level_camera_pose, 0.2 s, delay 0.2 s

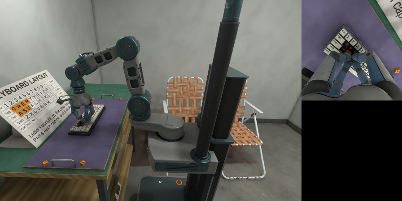R -358 468 726, 0 100 0, 2 0 100, 11, tips 0 -15 158, 16 0 157, 0 15 157, -14 0 157. Base. Camera 529, 1 43 90, 100 -2 0
R411617432500600500502500600011t500500500i500500500m500500500r500500500 B500500500

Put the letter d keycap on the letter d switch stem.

R411617432500600500501500600020t500495500i506500500m500506500r494500500
